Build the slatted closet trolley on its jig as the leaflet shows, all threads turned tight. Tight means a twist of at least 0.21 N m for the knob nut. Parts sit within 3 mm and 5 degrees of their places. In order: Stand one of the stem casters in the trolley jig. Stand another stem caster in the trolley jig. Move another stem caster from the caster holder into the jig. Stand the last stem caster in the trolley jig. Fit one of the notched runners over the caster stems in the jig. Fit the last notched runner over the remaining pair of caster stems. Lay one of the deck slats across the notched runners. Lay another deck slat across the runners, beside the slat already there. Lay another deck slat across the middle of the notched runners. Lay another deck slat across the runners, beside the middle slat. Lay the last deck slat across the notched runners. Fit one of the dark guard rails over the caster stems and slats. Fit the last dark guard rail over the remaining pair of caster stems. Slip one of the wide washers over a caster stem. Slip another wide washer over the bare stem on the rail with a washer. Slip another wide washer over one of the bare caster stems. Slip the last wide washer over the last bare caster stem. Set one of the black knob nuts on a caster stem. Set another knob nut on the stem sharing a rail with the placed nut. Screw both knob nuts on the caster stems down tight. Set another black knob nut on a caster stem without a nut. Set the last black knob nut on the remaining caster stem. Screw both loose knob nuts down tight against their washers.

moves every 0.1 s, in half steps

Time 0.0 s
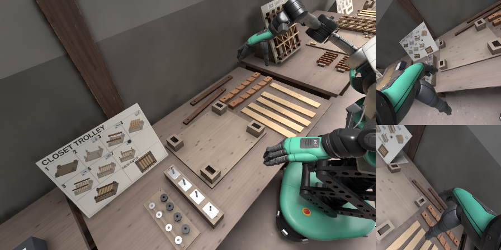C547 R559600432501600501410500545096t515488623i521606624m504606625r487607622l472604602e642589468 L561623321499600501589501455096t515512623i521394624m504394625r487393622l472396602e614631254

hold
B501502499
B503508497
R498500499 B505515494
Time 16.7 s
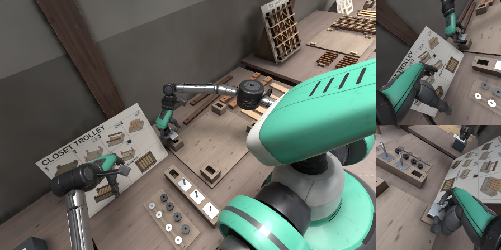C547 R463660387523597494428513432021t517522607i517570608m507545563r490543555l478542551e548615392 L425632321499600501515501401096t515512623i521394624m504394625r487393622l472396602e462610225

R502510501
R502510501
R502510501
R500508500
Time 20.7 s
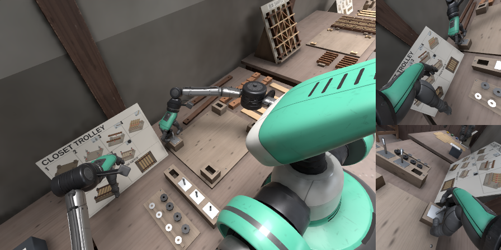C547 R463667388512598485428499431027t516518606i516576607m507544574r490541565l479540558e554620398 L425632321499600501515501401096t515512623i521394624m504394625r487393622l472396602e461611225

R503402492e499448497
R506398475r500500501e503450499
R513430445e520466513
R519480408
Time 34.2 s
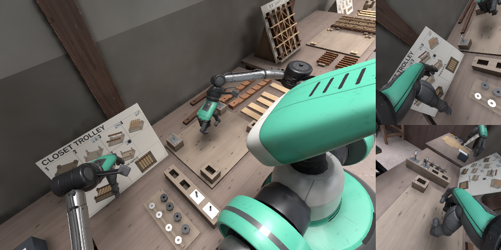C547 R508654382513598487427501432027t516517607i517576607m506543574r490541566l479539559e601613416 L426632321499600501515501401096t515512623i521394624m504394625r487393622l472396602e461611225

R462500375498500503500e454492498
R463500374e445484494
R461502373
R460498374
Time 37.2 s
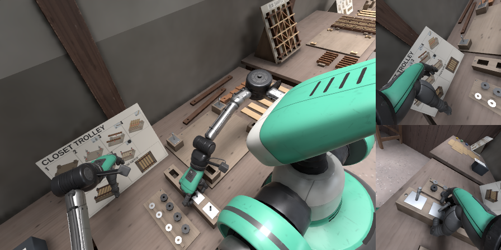C547 R488672316512598484426498432026t516518607i517576608m506543574r490541566l479539559e557609400 L426632321499600501515501401096t515512623i521394624m504394625r487393622l472396602e462610225

hold
Rt500503500i500495500
Rt499497500i500495500
R500500500
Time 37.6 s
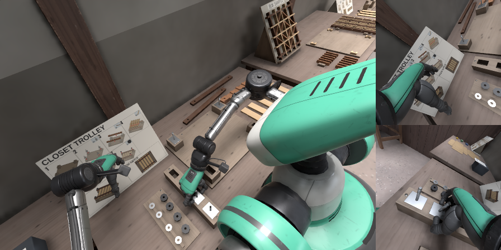C547 R488672316512598484426498432020t517521606i517570608m506543574r490541566l479539559e557609399 L426632321499600501515501401096t515512623i521394624m504394625r487393622l472396602e462610225

Rt500499500i500499499
Rt500503500i500498499m500500498r500500498l500501498
Rm500500497r500500497l500500498
Rt500504499i500497499m500500497l500500497
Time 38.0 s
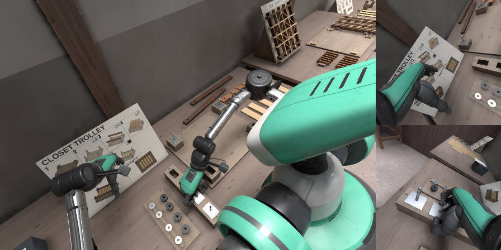C547 R488672316512598484426498432020t516521607i517569607m506543573r490541564l479539558e557609399 L426632321499600501515501401096t515512623i521394624m504394625r487393622l472396602e462610225

R500502500t500505499i501494499m500500497r500500497l500500498
Ri501493498m500500497r500500497l501501498
Rt500506498m500500497l501501498
Ri501492497m500500497r500500497l501501498
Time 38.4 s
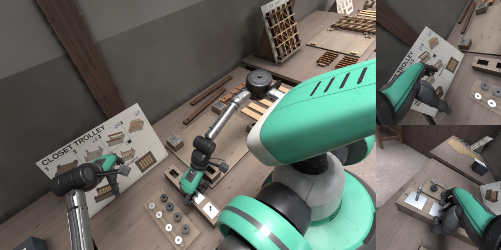C547 R488672316512598484426498432020t517521607i517570608m506544569r490541561l479540555e557609400 L426632321499600501515501401096t515512623i521394624m504394625r487393622l472396602e462610225

hold
R501498498t500508498i501490497m500500497r500501497l500500498
R501480498
R502456501t500508497m500500497l500500498
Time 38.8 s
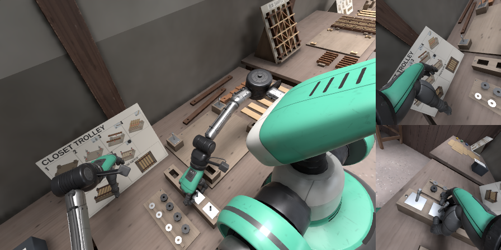C547 R488670316513598484426498432020t517521608i517569608m506544565r491541558l479540553e557609400 L425632321499600501515501401096t515512623i521394624m504394625r487393622l472396602e462610225

R505426508i502491496m500501498r499501498l500501498
R512414522503500499500
R532436558506500494500e546470524
R549470592509498489500e567484537
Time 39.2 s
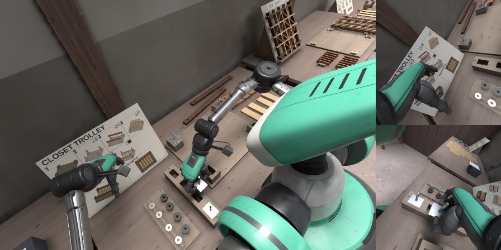C547 R491656321514598486426501432020t517522607i517569608m506544564r490542556l478541551e563603403 L425632321499600501515501401096t515512623i521394624m504394625r487393622l472396602e462610225

R554492602510498487500e571498537
R551502593510500487500e565506531
R537516565508500491500e544510520
R522528537504498493500e523508509
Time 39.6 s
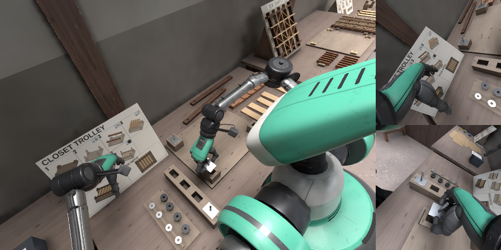C547 R502657341521598493427511432020t517522607i518569608m506544564r490542556l478541551e577604410 L426632321499600501515501401096t515512623i521394624m504394625r487393622l472396602e461611225

R508524517e507508504
hold
R500504500
hold
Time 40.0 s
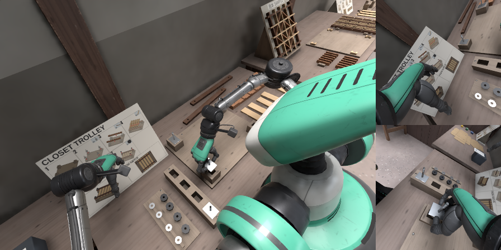C547 R503660343522597493428512432020t517522607i518569608m506544564r490542556l478541551e578605410 L425632321499600501515501401096t515512623i521394624m504394625r487393622l472396602e461611225

R500500500
hold
hold
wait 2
R503500499503502499500
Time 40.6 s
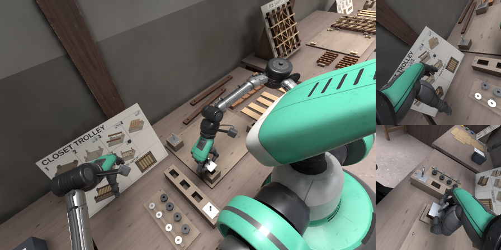C547 R503660343522597493428512432020t517522607i518569608m506544564r490542556l478541551e577605410 L425632321499600501515501401096t515512623i521394624m504394625r487393622l472396602e461611225

R503502499504504498500
R503506499
R503510499503502499500
R503510499
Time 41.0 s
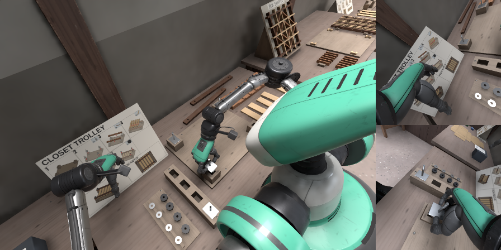C547 R503661343523597495426514434020t517522607i518569608m506544564r490542556l478541551e577604410 L425632321499600501515501401096t515512623i521394624m504394625r487393622l472396602e461611225

R502510501
R500510500
R500510500
R500508500
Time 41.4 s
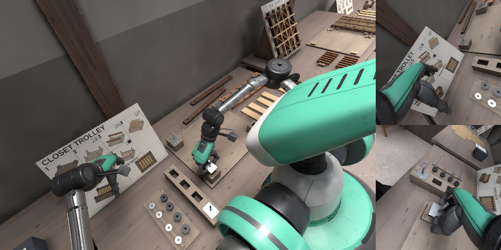C547 R503664343523597495426515434020t517522607i518569608m506544564r490542556l478541551e577605410 L425632321499600501515501401096t515512623i521394624m504394625r487393622l472396602e461611225

R499504497
R499502497498500503500
R500504500494500506500
R502508504493500507500
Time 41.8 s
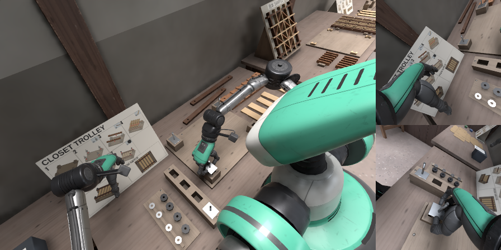C547 R503665343521598493426511434020t517522607i518569609m506544564r490542556l478541551e578606411 L426632321499600501515501401096t515512623i521394624m504394625r487393622l472396602e461611225

R505510503491498511500
R505510503491498511500
R503510502492500509500
R503510502494500506500
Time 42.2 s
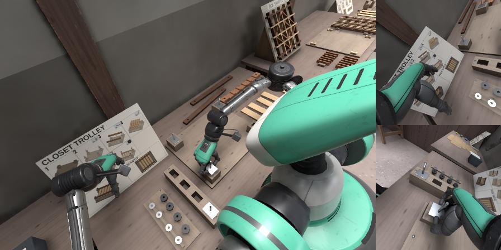C547 R503668343514598487426502433020t517522607i518569608m506544564r490542556l478541551e583611413 L426632321499600501515501401096t515512623i521394624m504394625r487393622l472396602e461611225

R502510501496500502500
R500510500
R500510500
R500510500
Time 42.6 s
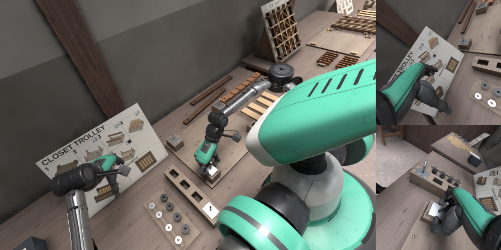C547 R503670344513598486426501433020t517522607i518569608m506544564r490542556l478541551e583613413 L425632321499600501515501401096t515512623i521394624m504394625r487393622l472396602e461611225

R500510500
R502510501e501498498
R502508501e503496499
R501504498
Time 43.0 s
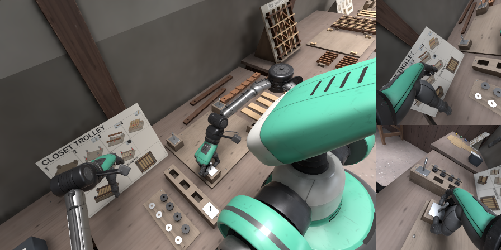C547 R504672344513598486426501433020t517522607i518570608m506544564r490542556l478541551e583613413 L426632321499600501515501401096t515512623i521394624m504394625r487393622l472396602e462610225

hold
R500500500
hold
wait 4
Rt501507497i501492496m500501499r500501500l500501500
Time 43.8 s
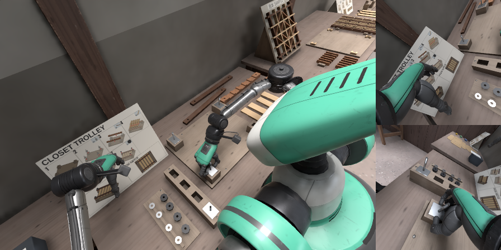C547 R504672344513598486426501433020t517522607i518570608m506544564r490542556l478541551e583613413 L426632321499600501515501401096t515512623i521394624m504394625r487393622l472396602e462610225

R498500499t500503499i500496499m500500499
Rt500499500i500501500m500499500r500499500l500499500
Rm500499501r500499500l500499500
Rt499498500i500502500
Rt499497500i499505500m500500501r500500501l501500501
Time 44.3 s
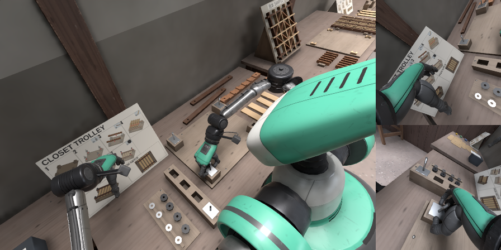C547 R503672344513598486426501433021t517521607i517570608m506544564r490542556l478541551e583613413 L426632321499600501515501401096t515512623i521394624m504394625r487393622l472396602e462610225

Rt499496500i499506500m500500505r500499502l500500503
Rt500498499i499504499m500499507r500499506l501499503
Rm500499507r500499505l501498506
Rm500500506
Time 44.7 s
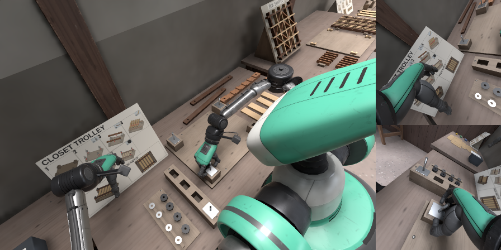C547 R503672344513598486426501433027t516518606i516576608m506543570r490540561l478540555e583613413 L426632321499600501515501401096t515512623i521394624m504394625r487393622l472396602e462610225

Rr500500502l500500503
Rr500500502l500500502
R501496498r500500502
R501484498r500500502
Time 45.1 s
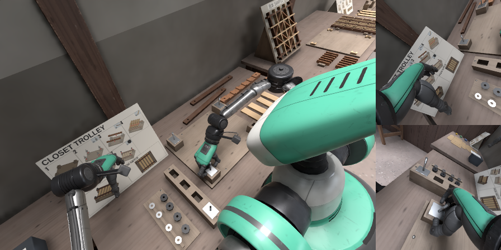C547 R503672344513598486426501433027t516518606i516576607m506544574r490540564l478539559e583613413 L426632321499600501515501401096t515512623i521394624m504394625r487393622l472396602e462610225

R502466501r500500502l500500501
R502444501r500500502
R502424497
R497428470e486462492
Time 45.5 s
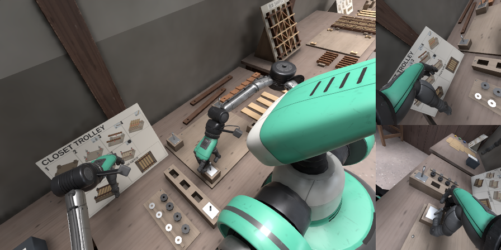C547 R504661343513598486426501433027t516518606i516576607m506544574r490540566l478539560e584609413 L426632321499600501515501401096t515512623i521394624m504394625r487393622l472396602e462610225

R493450432499500502500e461462483
R491476400499498502500e440464475
R490492388e427468466
R487498384497498501500e422470459
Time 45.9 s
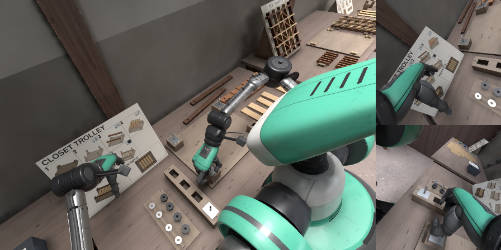C547 R502654325513598486426500432027t516518606i516576607m506544574r490540566l478539560e573601408 L425632321499600501515501401096t515512623i521394624m504394625r487393622l472396602e462610225

R489500385e421468449
R492516403498500503500e433478452
R494540430e449496464
R497548463e469504478
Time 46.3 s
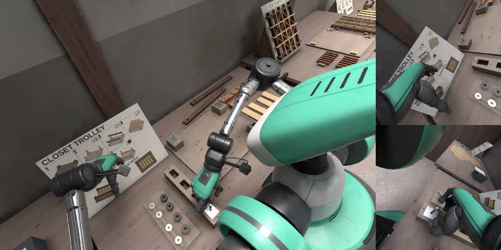C547 R500656305512598485427499432027t516518606i516576607m506544574r490540566l478539560e558597397 L425632321499600501515501401096t515512623i521394624m504394625r487393622l472396602e462610225

R498546487
R500530500
R500514500
R500504500
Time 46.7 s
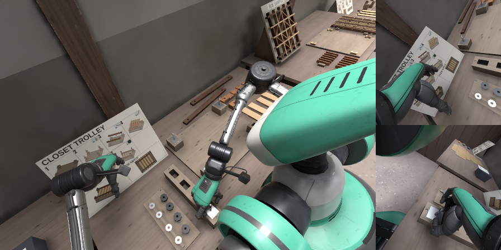C547 R500665302512598485427498432027t516518606i516576607m506544574r490540566l478539560e556599396 L425632321499600501515501401096t515512623i521394624m504394625r487393622l472396602e462610225

R500502500
hold
hold
hold
hold
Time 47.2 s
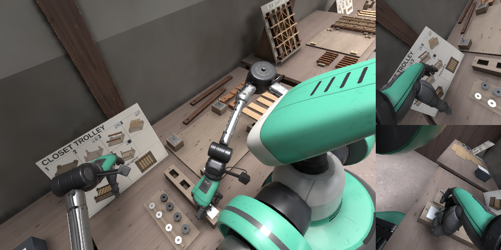C547 R500665302512598485427498432027t516518606i516576607m506544574r490540566l478539560e556599396 L425632321499600501515501401096t515512623i521394624m504394625r487393622l472396602e462610225

R502516501
R501532503
R502534501499500497500
R500528500
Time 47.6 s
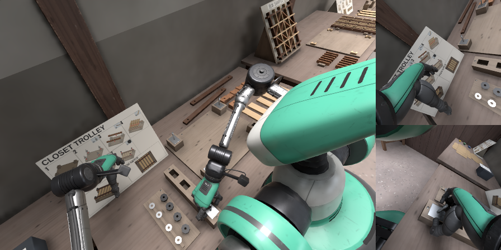C547 R500670303513598484427499432027t516518606i516576607m506544574r490540566l478539560e555601396 L425632321499600501515501401096t515512623i521394624m504394625r487393622l472396602e462610225

R500516500
hold
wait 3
R500500500
Rt500505500i500495500
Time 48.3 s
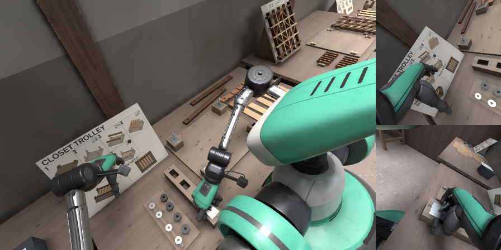C547 R500672303513598484427499432027t516518606i516576607m506544574r490540566l478539560e555602396 L425632321499600501515501401096t515512623i521394624m504394625r487393622l472396602e462610225

hold
R501500498
Ri501495500
Ri501495500
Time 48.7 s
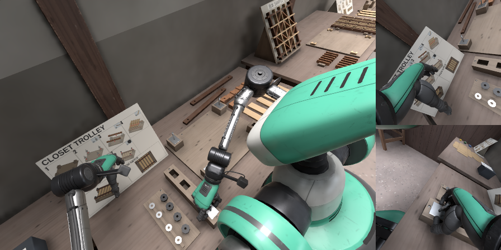C547 R500673303513598484427499432020t516522606i517571608m506544574r490540566l478539560e554602396 L426632321499600501515501401096t515512623i521394624m504394625r487393622l472396602e462610225

Rt500498500i500499500
R502502501t500502499i500497499m500500499r500500499l501500499
Rt500505498i500495497m500500497r500500497l501500497
Rt500504499i501495498
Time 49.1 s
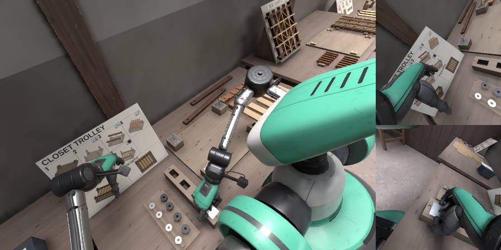C547 R500673303513598484427499432020t516522606i517570608m506544573r490540565l479539559e555602396 L426632321499600501515501401096t515512623i521394624m504394625r487393622l472396602e462610225

Rt501507498i502492497m500500497r500500497
Ri502491497m500500497r500500497l501500497
Ri501490497m500500497
Rt500507498m500500497r500500497
Ri501491497m500500497r500500497l500500498
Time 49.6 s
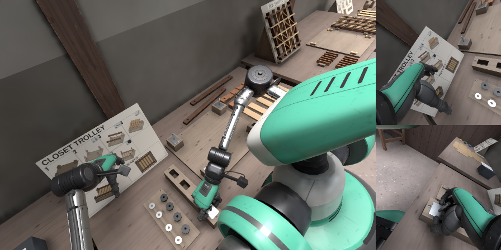C547 R500672303513598484427499432020t517522607i517570608m506544568r490540561l479539555e555602396 L426632321499600501515501401096t515512623i521394624m504394625r487393622l472396602e462610225

hold
R500490500m500500497r500501497l500501498
R501468498
R504438505
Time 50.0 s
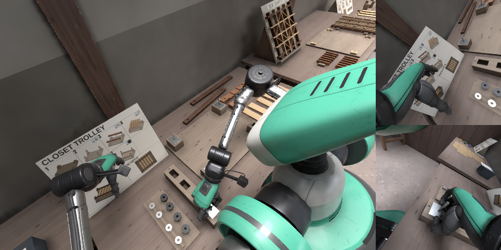C547 R500670303513598484427499432020t517522607i517570608m506544565r490541558l479540552e555602396 L425632321499600501515501401096t515512623i521394624m504394625r487393622l472396602e462610225

R510412514i501491497m500501498r499501499l500501499
R530422540e555476532
R552456575504500498500e587490554
R569484601r500502499l500501499e612512562
